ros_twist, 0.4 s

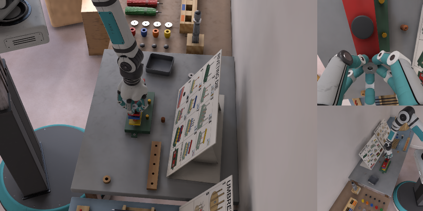R 400 -282 132, -1 0 -100, 5 -100 0, 20, tips 0 -18 146, 18 -5 146, 11 15 146, -11 14 146, -18 -6 146. Base. Camera 191 -1216 1346, 19 59 -79, 95 -31 0

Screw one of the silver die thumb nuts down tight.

twist: {linear: {x: -0.001, y: 0.000, z: -0.001}, angular: {x: -0.01, y: 0.00, z: -1.96}}
gripper: {position: 0.005}
thumb: {thumb_x: 0.000, thumb_y: 0.000, thumb_z: 0.000}
index: {index_x: 0.000, index_y: 0.000, index_z: 0.000}
middle: {middle_x: 0.000, middle_y: 0.000, middle_z: 0.000}
ring: {ring_x: 0.000, ring_y: 0.000, ring_z: 0.000}
little: {little_x: 0.000, little_y: 0.000, little_z: 0.000}
cmd_vel: {linear: {x: 0.000, y: 0.000}, angular: {z: 0.000}}
